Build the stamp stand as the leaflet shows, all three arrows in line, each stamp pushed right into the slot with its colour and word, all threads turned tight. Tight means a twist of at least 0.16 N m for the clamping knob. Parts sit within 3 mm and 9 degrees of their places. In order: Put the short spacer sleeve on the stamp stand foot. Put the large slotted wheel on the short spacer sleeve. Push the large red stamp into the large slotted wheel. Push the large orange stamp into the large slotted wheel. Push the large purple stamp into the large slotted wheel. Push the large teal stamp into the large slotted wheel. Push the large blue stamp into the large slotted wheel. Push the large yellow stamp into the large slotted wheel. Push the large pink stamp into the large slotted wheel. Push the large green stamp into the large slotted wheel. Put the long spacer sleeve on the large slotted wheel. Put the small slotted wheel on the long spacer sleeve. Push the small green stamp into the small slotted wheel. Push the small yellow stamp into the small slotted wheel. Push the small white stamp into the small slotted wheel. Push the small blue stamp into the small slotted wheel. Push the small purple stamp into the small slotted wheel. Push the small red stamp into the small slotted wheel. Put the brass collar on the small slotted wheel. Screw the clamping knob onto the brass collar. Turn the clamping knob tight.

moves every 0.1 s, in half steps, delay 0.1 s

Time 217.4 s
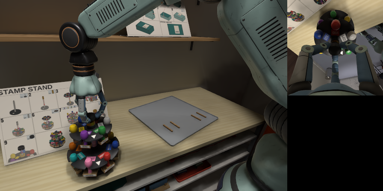C524 R453564353499600501579502439029t500478646i519511646m481511646e531469333

R500504500500600500500
R500504500502608499500
R500504500502610499500
R500504500502610499500
R500504500500610500500
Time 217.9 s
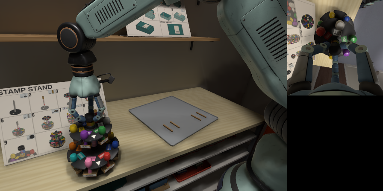C524 R453564353500600503496503400029t500478646i519511646m481511646e531469332

R500504500500610500500
R500504500502610499500
R498504501502610499500
R500504500502610499500
R500504500500610500500m514490493
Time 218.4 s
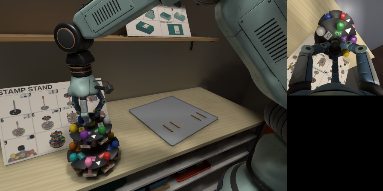C524 R452564353502600503412503452029t500477646i520511646m481511646e529470332

R500504500500610500500
R501504502502610499500
R501504502502608499500
R501504502502610499500
R501504502499610498500
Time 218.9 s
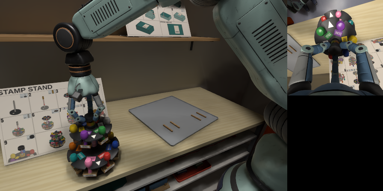C524 R452564353503600501414502550029t500477646i519511646m481511646e529471333

R501504502500610500500
R500504500502610499500
R500504500502612499500
R501504502500610500500
R503504501500608500500
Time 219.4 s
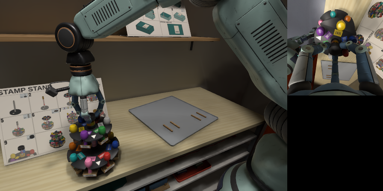C524 R452565353502600499499501600029t500477646i519511645m481511646e529471334

R502504499500610500500
R500504500502612499500
R500504500501608497500
R500504500500592500500
R500504500500572500500
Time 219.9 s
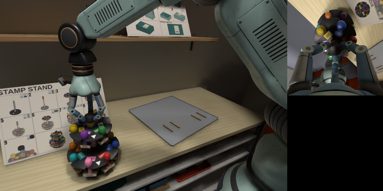C524 R453565354500600499584500554029t500478646i519511645m480511646e530470334

R500504500500540500500
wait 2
Rt500509496i489494495m511493495
Rt500503499i496498499m504497499
Rt500499500i501500500m499500500
Rt500497500i503502500m497501500
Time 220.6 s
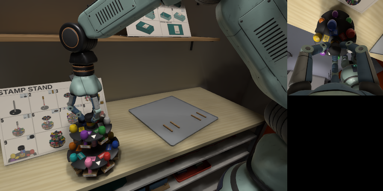C524 R453565354499600499595501532031t500476646i520512646m479512646e531469334

Rt500496500i504502500m496502500
Ri503502500
Rt500498500m498502500
Rt500498500i502501500m498501500
R500500500500496500500m499501500
R500500500500474500500i502501501
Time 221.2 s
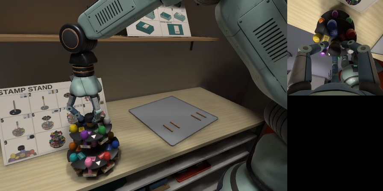C524 R453565354500600499595501532041t500472646i524514646m475514646e530470334

R500500500500448500500t500499501
R499500498500422500500m499501500
R499500498501406502500
R500500500501398502500
R500498500500396500500
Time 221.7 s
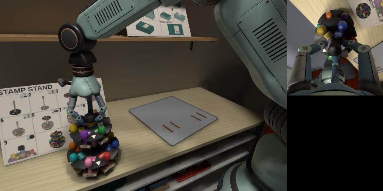C524 R452565353500600499556501583044t500470647i526515647m474515646e530470333

R500500500500396500500
R500500500501396502500
R502500499501398502500
R502500499500398500500
R500500500500396500500
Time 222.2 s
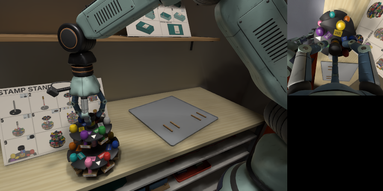C524 R453565353501600500453500588044t500470647i526515647m474515646e530470333

R498500501500396500500
R500500500500396500500
R500500500500394500500
R500500500500396500500
R500500500500396500500
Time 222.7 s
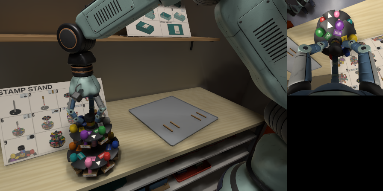C524 R453565353501600501402501518044t500470647i526515647m474515646e530470333

R500500500500396500500
R500500500500396500500
R502500499500396500500
R502500499500396500500
R500500500500396500500
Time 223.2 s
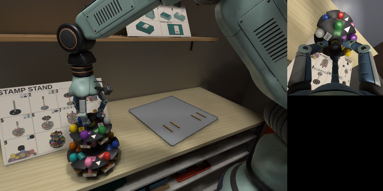C524 R453565353501600501438501421044t500470647i526515647m474515646e530469333

R498500501499396498500
R500500500499396498500
R500500500500396500500
R500498500500398500500
R499498498500400500500
